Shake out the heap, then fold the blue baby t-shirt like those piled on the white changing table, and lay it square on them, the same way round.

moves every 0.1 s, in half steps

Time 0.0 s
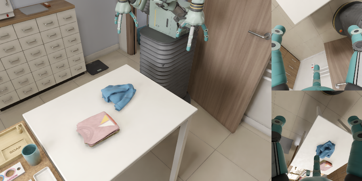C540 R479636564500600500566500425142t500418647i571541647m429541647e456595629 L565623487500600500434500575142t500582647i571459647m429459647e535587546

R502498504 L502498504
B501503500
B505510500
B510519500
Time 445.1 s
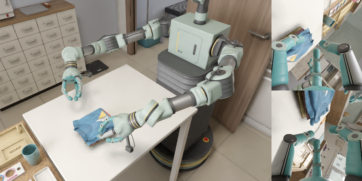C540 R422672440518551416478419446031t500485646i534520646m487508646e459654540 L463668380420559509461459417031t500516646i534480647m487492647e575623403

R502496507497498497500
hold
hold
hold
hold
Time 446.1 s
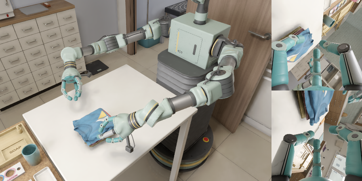C540 R421672440520550416477418447031t500485646i534520646m487508646e459654539 L463668380420559509461459417031t500516646i534480647m487492647e575623403

hold
R507498501501498501500 L503496506500502500500
R511498502501496501500 L506496508500504500500
R516496501502494504500 L506496511500506500500
R517496499502494504500 L507498512500508500500
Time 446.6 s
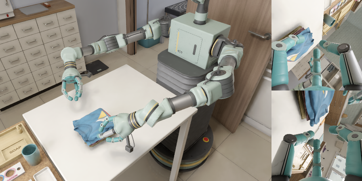C540 R422673440521550416478419446031t500485646i534520646m487508646e460653539 L463668381420559510460460418031t500516646i534480647m487492647e575623403

R520496499502492504500 L506498514500508500500
R523496499502492504500 L506498517500510500500
R525496499500490506500 L508498521500512500500
R530496498502488507500 L508496524500514500500
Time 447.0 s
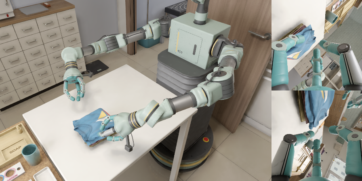C540 R425672439523552418484419444031t500485646i534520646m487508646e459653539 L464668383421559515455460420031t500516646i534480647m487492647e575624403

R534498496502486510500 L508496529500516500500
R538498494502484510500 L508498532500520500500
R542498493502482510500 L507500537500522500500
R545498490502480510500 L506500541499524499500
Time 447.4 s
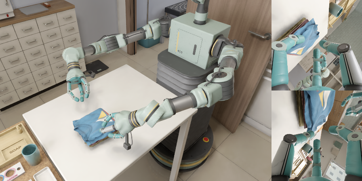C540 R430673438528554420493419442031t500485646i534520646m487508646e460653538 L465668388423559523447460425031t500516646i534480647m487492647e575625403

R549498488502478513500 L504498545499526499500
R552498488502476513500 L506498549499528499500
R555498488500474514500 L506500552501528499500
R556498487500474514500 L503500555501530499500
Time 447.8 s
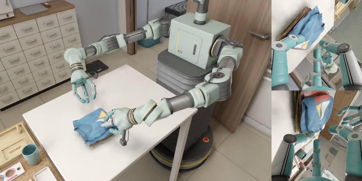C540 R438673435534557425506419441031t500485646i534520646m487508646e460652536 L465669396427560534436460435031t500516646i534480647m487492647e573626404

R559500484499474516500 L501502561500532497500
R562502481499472516500 L497502568499534499500
R564504478499470516500 L494504574499536499500
R563508477498472514500 L493506575499536499500
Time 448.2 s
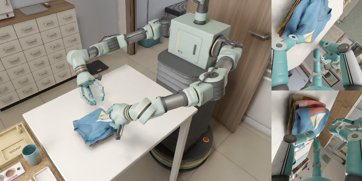C540 R448674432540560431522420444031t500485646i534520646m487508646e461651532 L465670406436561547424460448031t500516646i534480647m487492647e568628407

R556510478498476514500 L494508568499532499500
R549514483498480511500 L495510558499526499500
R534516490499486507500 L497512541499518499500
R521518495499490504500 L499516527
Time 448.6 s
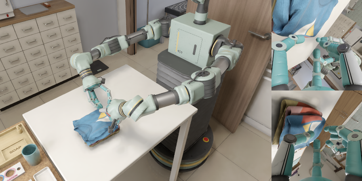C540 R455676429544562435534422448031t500485646i534520646m487508646e463651528 L464671415444561556417461460031t500516646i534480647m487492647e562629411

R511522500 L500522514500504500500
R507528501 L504528507
R504532501 L504530504
R503532503 L504532504
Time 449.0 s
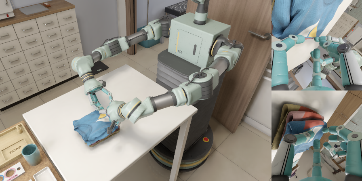C540 R457680428545563436537422449031t500485646i534520646m487508646e464654527 L464675417446562557416461463031t500516646i534480647m487492647e561632411

R503530503 L504530504
R503526503 L503526503
R503522503 L504522504
R503518503 L504520504
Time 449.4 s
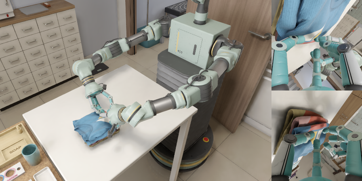C540 R457686428545563436537422449030t500486646i534520646m487508646e464656527 L464681417446561557416461463030t500516646i533481647m487492647e561635412

R503514503 L504514504
hold
L502508504
hold
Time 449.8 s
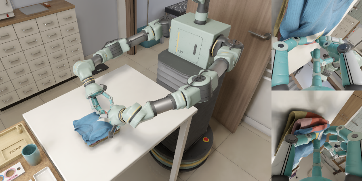C540 R457687428545563436537422449028t500489645i534520646m487508646e465657527 L464682417446562557416461463027t500516646i529483646m487492647e560636412

hold
hold
R501496501 L502498507
R501490501 L502490507
R501480501 L502482507
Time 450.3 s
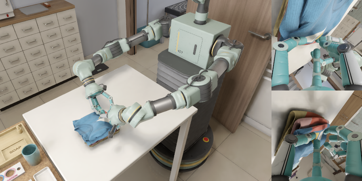C540 R457686428545563436537422449028t500489645i534520646m487508646e465656527 L464681417446562557416461463027t500516647i529482646m487492647e560635412

R503474503 L503476506
R503468503 L504470504
R503466503 L504466504
R503464503 L504464504
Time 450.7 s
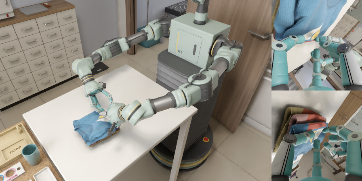C540 R457683428545563437536422449030t500485646i534520646m487508646e464654527 L464678417446562557416461463030t500516647i534480647m487492647e561633411

R503468503 L506466503
R502474504 L506474500
R496482507501502499500 L508482494500498500500
R483488512501504499500 L512490481500496500500
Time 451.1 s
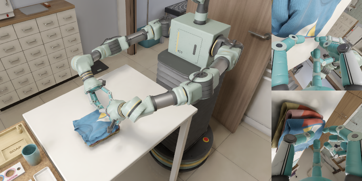C540 R456678428545563436536422449031t500485646i534520646m487508646e463652527 L464674417446562557416461463031t500516647i534480647m487492647e561631411

R471492519500508497500 L517492467500492500500
R460494525500510497500 L523494455500488500500
R454494528500512497500 L524494451500486500500
R454496528501512496500 L521494454500486500500
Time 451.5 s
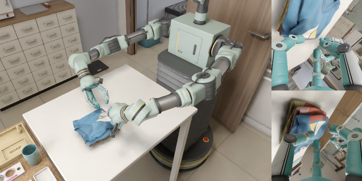C540 R451678431543562435533422447031t500485646i534520646m487508646e462651530 L466673411443562555418461459031t500516647i534480647m487492647e564631409

R457496525500512494500 L517496458499488501500
R465502520500512494500 L514502464500488500500e499504501
R469506515498510496500 L512506470500488500500
R474510514498510496500 L510510474500488500500
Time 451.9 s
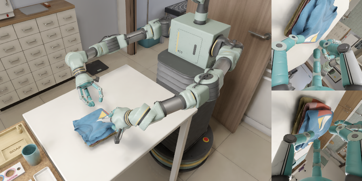C540 R444678435541561432527421445031t500485646i534520646m487508646e461651532 L468673404440561551421461453031t500516647i534480647m487492647e566630408

R478512512498510496500 L509510478499490501500
R482512511 L508512483500492500500
R485510508500508497500 L505512486500494500500
R486510506500506497500 L504510490500494500500
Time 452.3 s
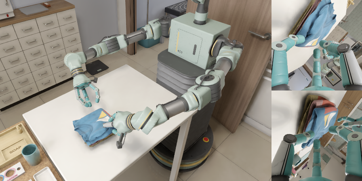C540 R439680437538560429522420444031t500485646i534520646m487508646e461652533 L468675399436561547424461448031t500516647i534480647m487492647e567632407

R489510506500506497500 L504510493500494500500
hold
L506502500
hold
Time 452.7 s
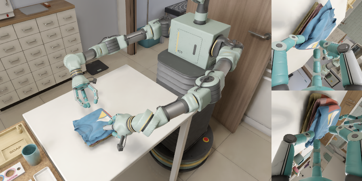C540 R437682437537559428520420444031t500485646i534520646m487508646e461653533 L468677397435561545425461446031t500516647i534480647m487492647e567633407

R503496503
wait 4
L507498504
hold
hold
